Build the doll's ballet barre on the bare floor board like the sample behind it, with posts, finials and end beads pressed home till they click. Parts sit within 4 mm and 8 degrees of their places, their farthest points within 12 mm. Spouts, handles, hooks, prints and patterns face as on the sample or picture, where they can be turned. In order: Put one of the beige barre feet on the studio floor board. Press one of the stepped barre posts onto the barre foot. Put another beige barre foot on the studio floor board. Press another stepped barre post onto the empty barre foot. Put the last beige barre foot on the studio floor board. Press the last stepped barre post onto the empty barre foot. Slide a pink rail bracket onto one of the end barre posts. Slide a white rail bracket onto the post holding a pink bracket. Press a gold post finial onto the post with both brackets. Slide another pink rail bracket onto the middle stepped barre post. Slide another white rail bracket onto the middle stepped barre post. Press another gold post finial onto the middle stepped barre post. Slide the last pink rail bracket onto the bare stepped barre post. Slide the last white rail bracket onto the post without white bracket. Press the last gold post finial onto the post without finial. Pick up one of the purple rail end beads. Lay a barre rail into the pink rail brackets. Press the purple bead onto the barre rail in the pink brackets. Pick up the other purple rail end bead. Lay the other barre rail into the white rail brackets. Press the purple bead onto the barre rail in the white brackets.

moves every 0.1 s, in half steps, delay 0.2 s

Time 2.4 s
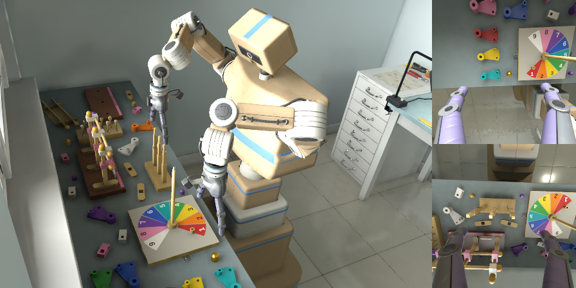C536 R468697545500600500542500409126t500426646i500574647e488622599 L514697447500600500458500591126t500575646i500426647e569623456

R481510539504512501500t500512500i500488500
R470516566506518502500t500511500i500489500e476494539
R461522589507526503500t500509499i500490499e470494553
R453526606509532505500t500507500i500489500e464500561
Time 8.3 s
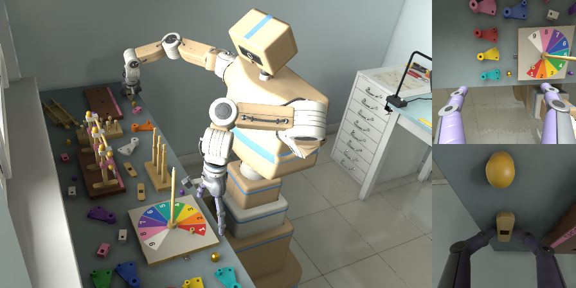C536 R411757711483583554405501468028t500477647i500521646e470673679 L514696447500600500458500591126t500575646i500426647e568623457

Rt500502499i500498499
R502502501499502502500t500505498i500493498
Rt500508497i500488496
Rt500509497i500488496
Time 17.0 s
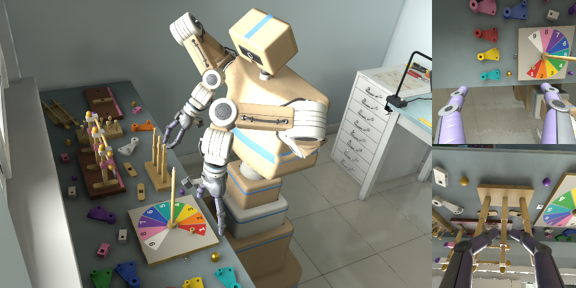C536 R474721556448582477541501409018t500483646i500517646e487624599 L514697447500600500458500591126t500575646i500426647e568623456

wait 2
R501498506
R499500507
hold
R502498504
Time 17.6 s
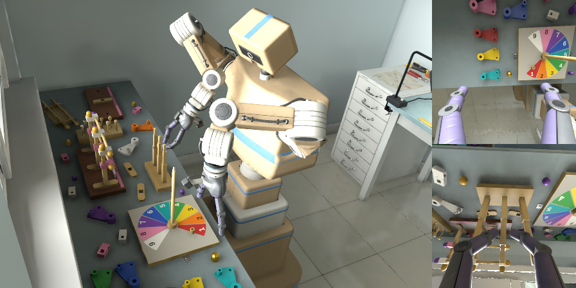C536 R474721557448582477542500409018t500483646i500517646e486624599 L514697447500600500458500591126t500575646i500426647e568623456

hold
hold
R494506501499498502500
R487518497497496500500
R482528493
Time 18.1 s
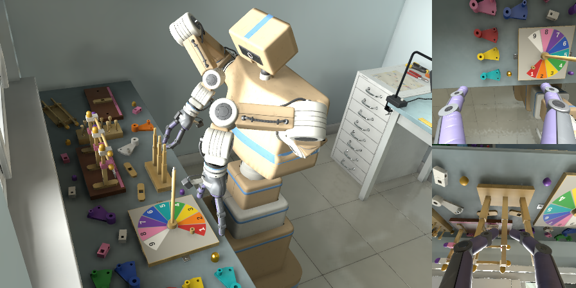C536 R474721557448582476542500409018t500483646i500517646e486625599 L514697447500600500458500591126t500575646i500426647e568623456

R481530492500498500500
R482526493
R487520497
R493510499
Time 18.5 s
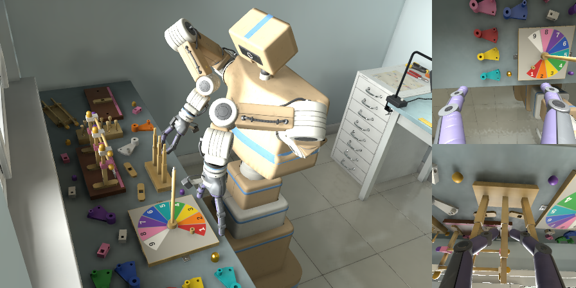C536 R470727555448582475544500410018t500483646i500517646e482629597 L514697447500600500458500591126t500575646i500426647e568623456

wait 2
Rt500502500i500499500
Rt500505500i500496500
Rt500505500
Rt500505500i500496500
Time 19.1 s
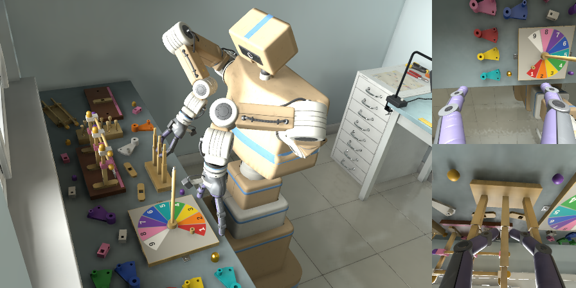C536 R468729554448582475544500410017t500483646i500517646e480632597 L514697447500600500458500591126t500575646i500426647e568623456

Rt500505500i500495500
Rt500502499i500498499
Rt500514492i500478489
R502500501t500526484i500462475
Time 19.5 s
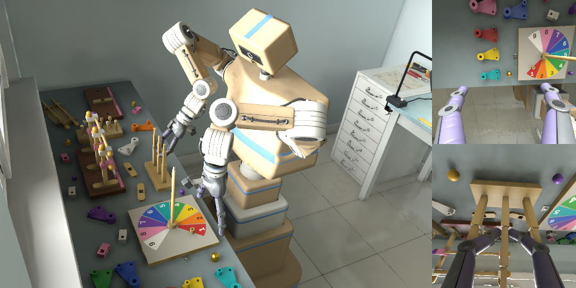C536 R468729554448582475544500410009t500488647i500514647e480632597 L514697447500600500458500591126t500575646i500426647e568623456

Rt500533478i500455465
Rt500531480i500456467
hold
hold
hold
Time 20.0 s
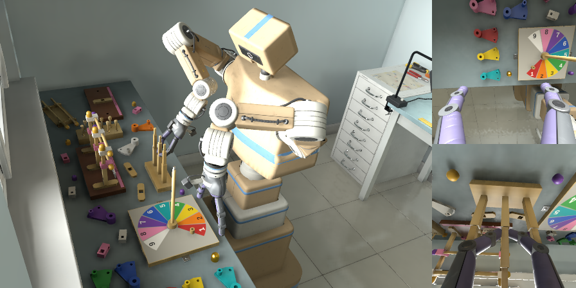C536 R468730554448582475544500410005t500491645i500512645e480632596 L514697447500600500458500591126t500575646i500426647e568623456

R502492504
R502482504
R500472503
R500464503
R509452508498500499500e509464530
R520440516499500494500e512454543
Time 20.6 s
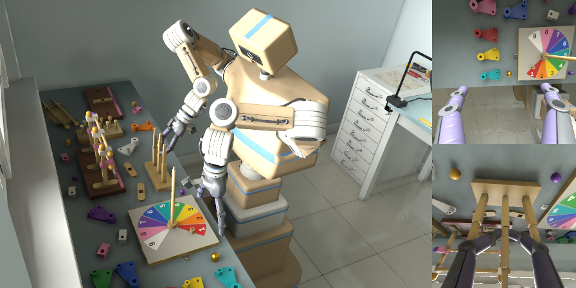C536 R468727554448582475544500410005t500491645i500512645e481630598 L514697447500600500458500591126t500575646i500426647e568623456

R521434528499496489500e499456571
R514434537500492484500
R502440542500488482500
R489440545498486480500
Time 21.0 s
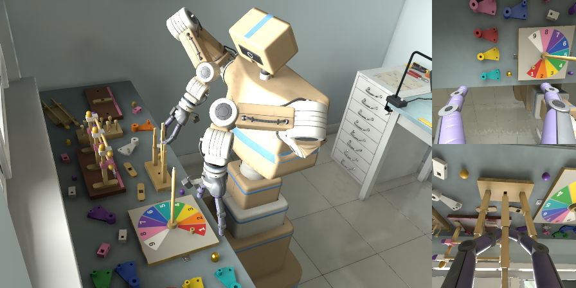C536 R471715557452584474545498411005t500491645i500512645e483621608 L515697447500600500458500591126t500575646i500426647e568623456

R481444549499486476500
R475448549500486474500
R472462550499488479500
R472486547499494492500
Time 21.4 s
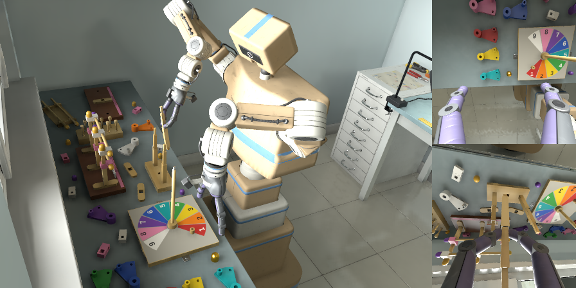C536 R469702568470590469553488416005t500491645i500512645e476621642 L514697447500600500458500591126t500575646i500426647e568623456

R463502555502502501500e499520556
R448508571502504507500e501526565
R437510583501504508500e501538578
R434512591501504508500e504546581
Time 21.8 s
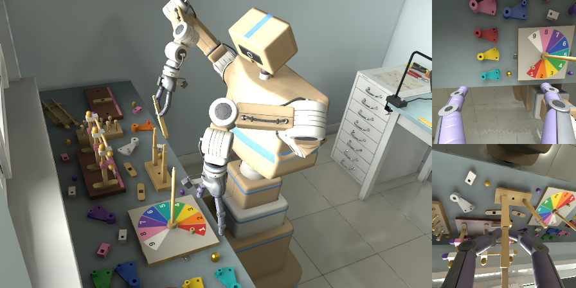C536 R463699577477592467555485418005t500491645i500512645e475625653 L514697447500600500458500591126t500575646i500426647e568623456

R435512592502506507500e508550576
R435512592502506507500e511552569
R433512592502506507500e515552567
R434510591501504508500e519550556
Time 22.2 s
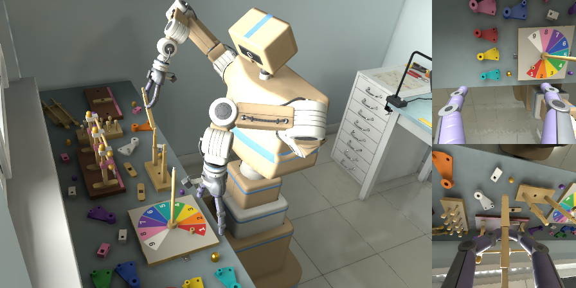C536 R449702595471590468553487416005t500491645i500512645e477634671 L514696447500600500458500591126t500575646i500426647e568623456

R434510591501504508500
R435510589502506507500
R431512591502506507500
R431510591502506510500
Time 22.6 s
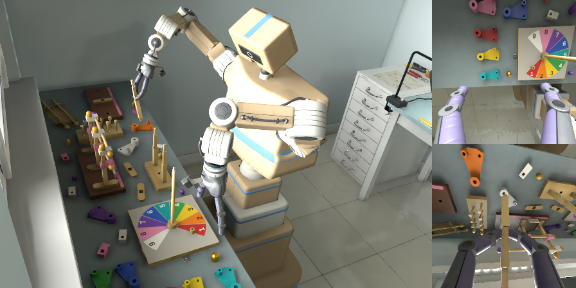C536 R433705618466589469551490415005t500491645i500512645e482649687 L514696447500600500458500591126t500575646i500426647e568623456

R434508591502506510500
R435508589502506510500
R432510589501506508500
R431508588501506508500
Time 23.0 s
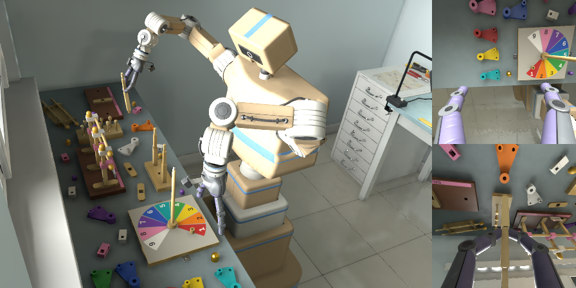C536 R418708637461587471549493413005t500491645i500512645e485657692 L514696447500600500458500591126t500575646i500426647e568623456

R432508589504506508500
R432508589502506510500
R434508588502506510500
R432510589502506510500
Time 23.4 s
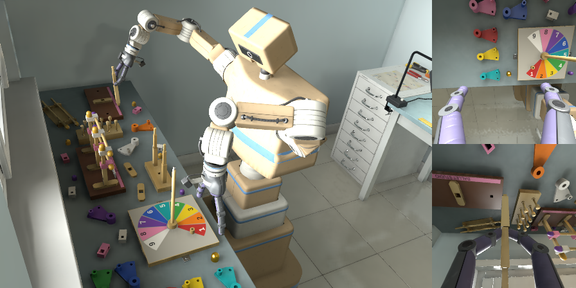C536 R404712657456585472546495412005t500491645i500512645e485660692 L514696447500600500458500591126t500575646i500426647e568623456

R432512587
R434518581502504507500
R447522562502504510500
R467524538
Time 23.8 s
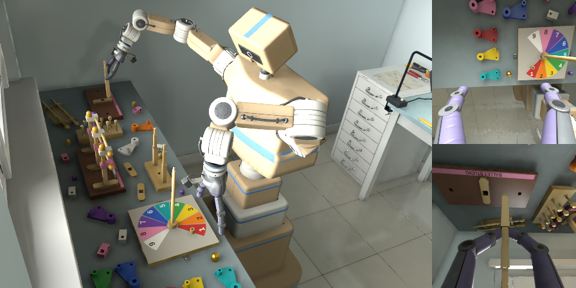C536 R392715674452584473544497410005t500491645i500512645e480658688 L514696448500600500458500591126t500575646i500426647e568623456

R485516519
hold
hold
hold
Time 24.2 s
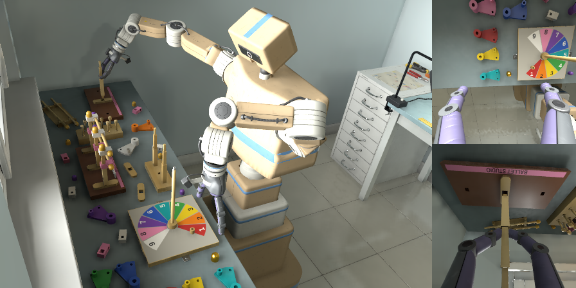C536 R384721684449582475543499410005t500491645i500512645e472660680 L514696447500600500458500591126t500575646i500426647e568623456

R501496498
hold
R503498497t500530481i500456466
R502502494
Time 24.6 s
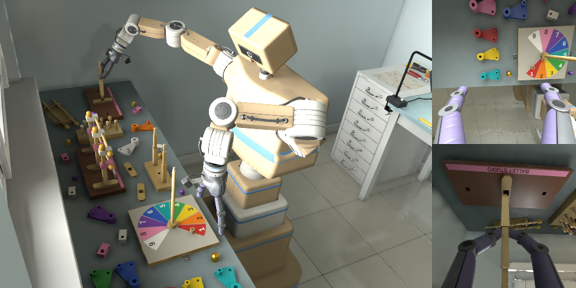C536 R383721684448582475543500410005t500491645i500512645e472660680 L514696447500600500458500591126t500575646i500426647e568623456

R502506491498500499500
R502504494
hold
hold
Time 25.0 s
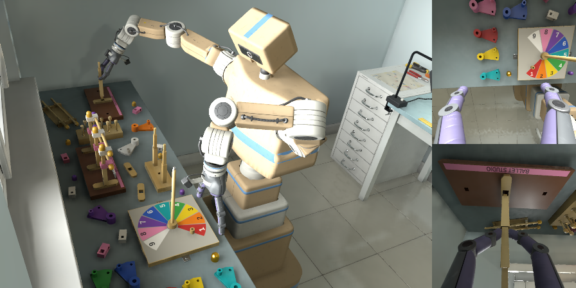C536 R383722683449582475543499410005t500491645i500512645e471661679 L514696447500600500458500591126t500575646i500426647e568623456

hold
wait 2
R505494494
hold
R505494497
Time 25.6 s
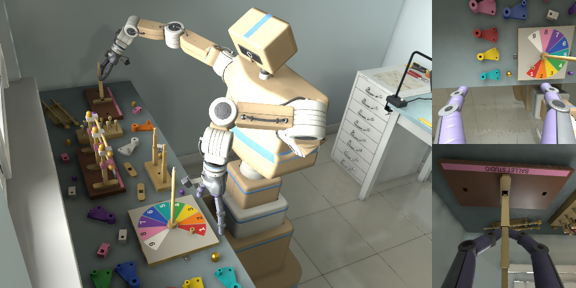C536 R383722683449582474543499410005t500491645i500512645e472661680 L514696447500600500458500591126t500575646i500426647e568623456

hold
hold
R506496499
R507496503501500498500
hold
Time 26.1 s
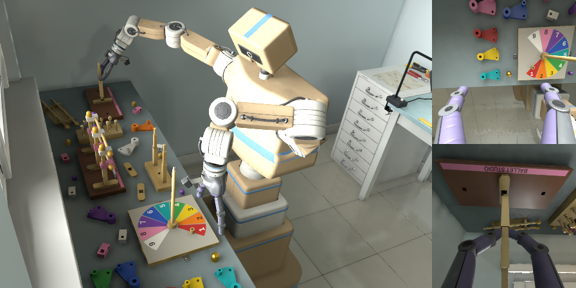C536 R383722683449582475543499410005t500491645i500512645e472660680 L514696447500600500458500591126t500575646i500426647e568623456

hold
hold
R504504501500498503500
R504510501499498504500
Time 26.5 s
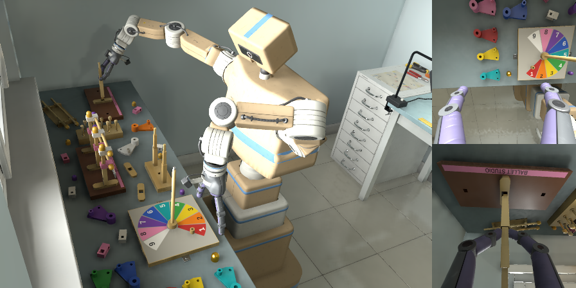C536 R383722683449583475543499410005t500491645i500512645e472660680 L514696447500600500458500591126t500575646i500426647e568623456

R504514501499498504500
R506514499
R504514498
R504514498
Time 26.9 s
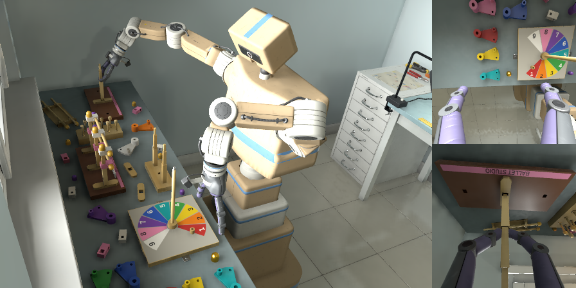C536 R383725684448581474544499410005t500491645i500512645e473662682 L514696447500600500458500591126t500575646i500426647e568623456

R506514499
R503514500
R501514498
R501514496
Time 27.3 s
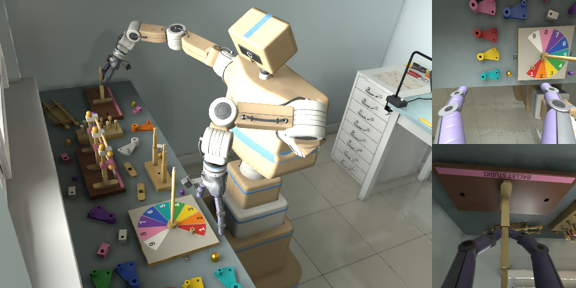C536 R384729684448581474544499410005t500491645i500512645e474664683 L514696447500600500458500591126t500575646i500426647e568623456

R501522498
R502526501
R500524500t500531480i500457469
R502524501
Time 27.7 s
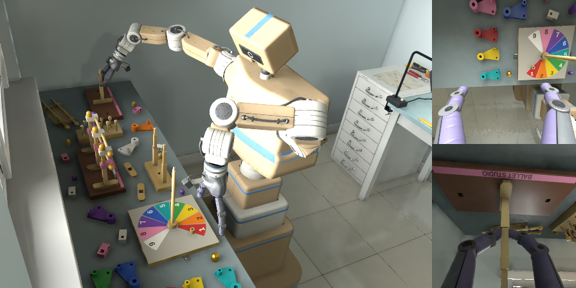C536 R383730683447580473544500410005t500491645i500512644e473666682 L515696447500600500458500591126t500575646i500426647e568623456

hold
hold
R503508500
R504498498t500524486i500465479
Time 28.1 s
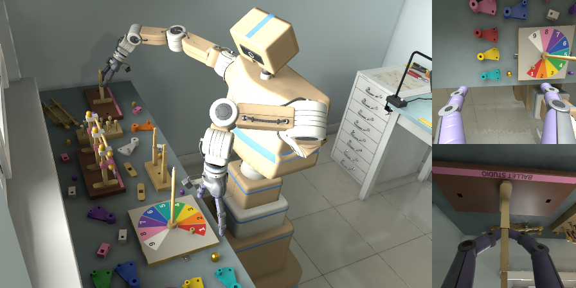C536 R383731683447580473544500410005t500491645i500512644e473666682 L515697447500600500458500591126t500575646i500426647e567623456

R504494498t500509496i500487495
R504494498t500499500i500501500
Rt500497500i500503500
R501494498t500496500i500504500
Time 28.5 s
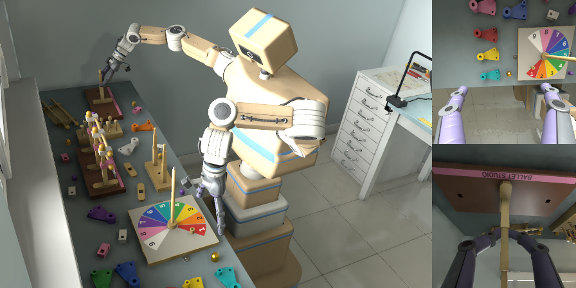C536 R383730683448581474544499410006t500489645i500512645e473665682 L514696447500600500458500591126t500575646i500426647e568623456

R491490492t500492500i500506501
R482482488t500490500i500509501
R471464482502502504500t500488501i500510501
R466444478502504507500i500508501
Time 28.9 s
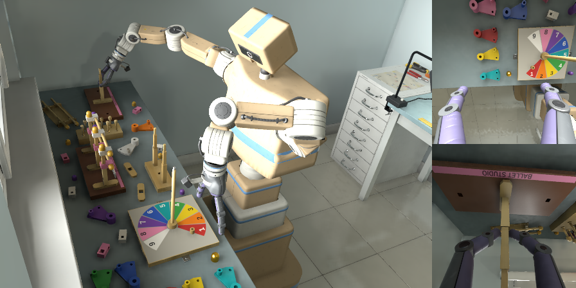C536 R381730682448581474544499410017t500483645i500517645e470665679 L514696447500600500458500591126t500575646i500426647e568623456

R478424482
R494414482500500503500t500498500
R515422463504492498500
R535442438507484495500i500501500
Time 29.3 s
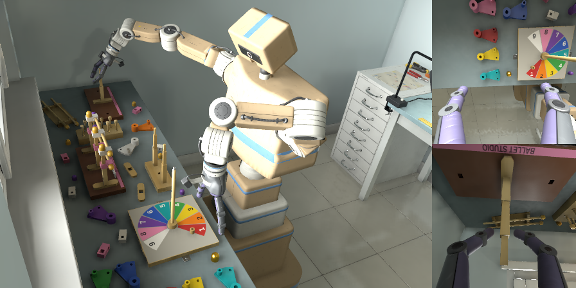C536 R375720679445580475543501410035t500474646i500526646e467661673 L514696447500600500458500591126t500575646i500426647e568623456

R551462412509478492500
R559476399512474492500
R563486391512472492500
R562492388510472490500
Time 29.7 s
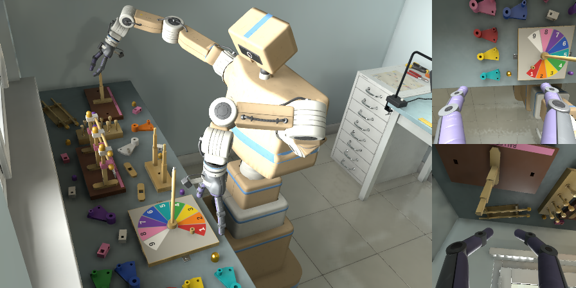C536 R381707667450583473552504414037t500473646i500526647e470652675 L514696447500600500458500591126t500575646i500426647e568623456

R562496388510472490500
R562498388511472493500
R562500388509472495500e491484477
R562500388508472494500e487480469
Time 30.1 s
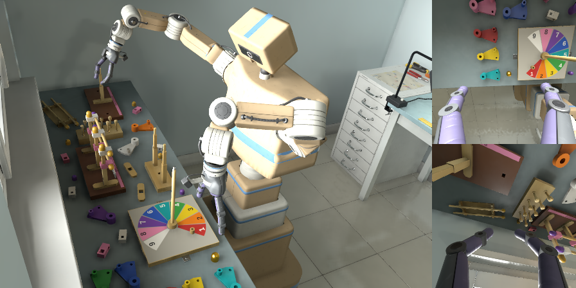C536 R393705644460588472568508427037t500473646i500527647e473650677 L514696447500600500458500591126t500575646i500426647e568623456

R564498387506470492500e482480459
R564498387505470494500e478482451
R562498388505472494500e479480444
R561498390505472494500e482470436
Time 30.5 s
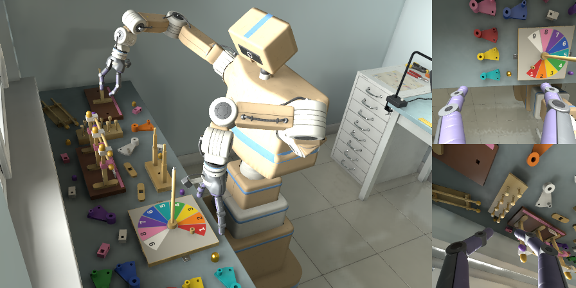C536 R406705620469591472582510443037t500473646i500527647e470646672 L514696447500600500458500591126t500575646i500426647e568623456

R561498390505470494500e484468428
R561498390505470494500e483476422
R561498390502472494500e483486419
R560498391502470494500e487486415
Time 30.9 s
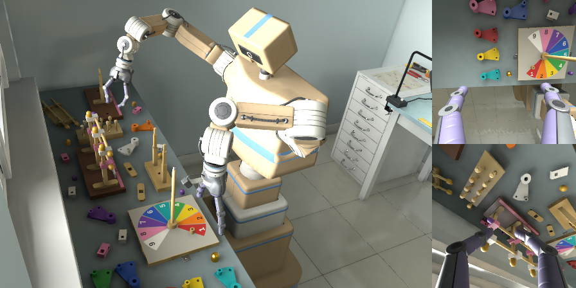C536 R419705596479593471592509462038t500473646i500527647e467640659 L514696447500600500458500591126t500575646i500426647e568623456

R560498391502470494500
R560498391501470496500
R560498391501472496500
R560500391501472496500
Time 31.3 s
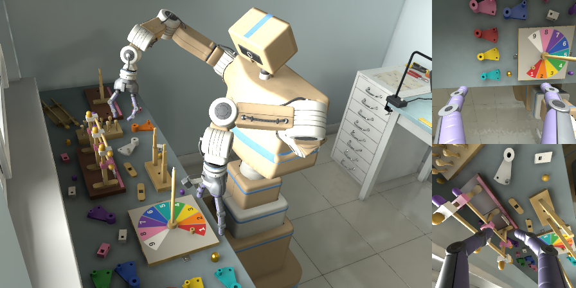C536 R431706572489595470598506483038t500473646i500527647e464637642 L514696447500600500458500591126t500575646i500426647e568623456

R557510395498472496500
R558524397498472496500
R552546411498476496500
R539568433497480497500
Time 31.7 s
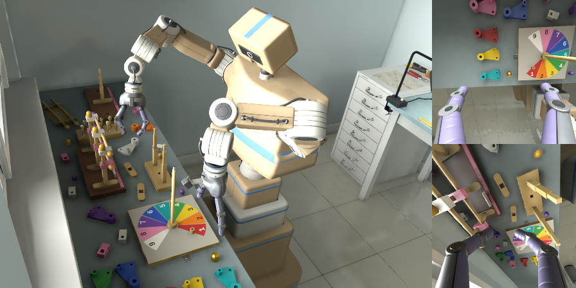C536 R444707548499595470600503504038t500473646i500527647e466637621 L514697447500600500458500591126t500575646i500426647e568623456

R523594459498488499500
R510610482498496499500
R504612495
R502602501
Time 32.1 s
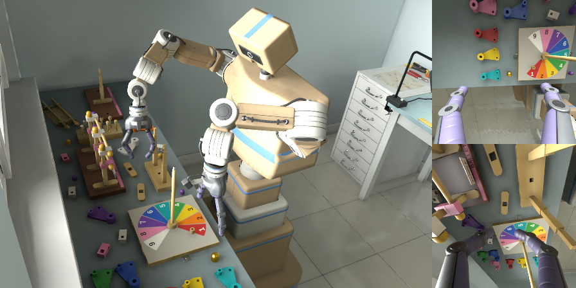C536 R452721533506595470598500519038t500473646i500527647e467646606 L514697447500600500458500591126t500575646i500426647e568623456

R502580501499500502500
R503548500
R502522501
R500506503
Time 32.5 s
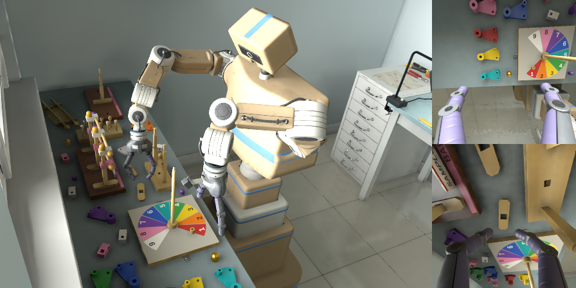C536 R453743531506595470598500519038t500473646i500527647e464659603 L514697447500600500458500591126t500575646i500426647e568623456

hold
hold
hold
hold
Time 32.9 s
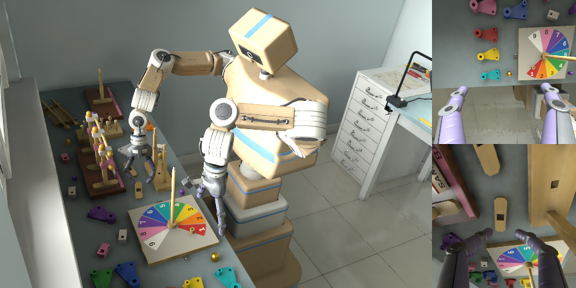C536 R453747531506595470598500519038t500473646i500527647e464662603 L514697447500600500458500591126t500575646i500426647e568623456

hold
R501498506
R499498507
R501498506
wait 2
